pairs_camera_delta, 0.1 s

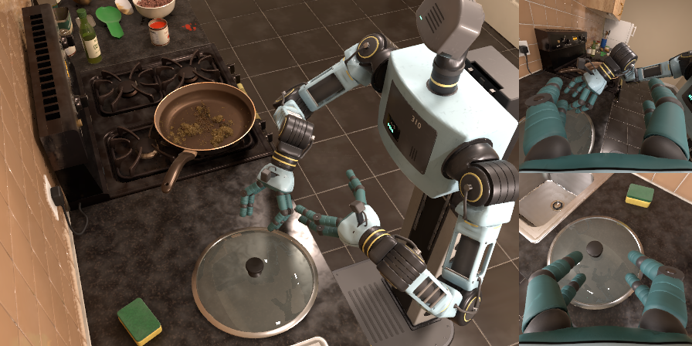R 3 107 1284, -37 91 16, -85 -40 34, 60, tips 19 -38 131, 19 38 131, -19 38 131, -19 -38 131. L 142 52 1128, -52 -54 66, 81 -55 20, 112, tips 19 66 131, 19 -66 131, -19 -66 131, -19 66 131. Camera 1184, -1 -67 -75

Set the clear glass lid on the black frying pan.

R: position x=+11 y=+44 z=+7 rotation rx=+2.1 ry=+1.9 rz=-1.7 grip=+1 thumb thumb_x=+0 thumb_y=+0 thumb_z=+0 index index_x=+0 index_y=+0 index_z=+0 middle middle_x=+0 middle_y=+0 middle_z=+0 ring ring_x=+0 ring_y=+0 ring_z=+0 | L: position x=+0 y=+0 z=+0 rotation rx=+0.0 ry=+0.0 rz=+0.1
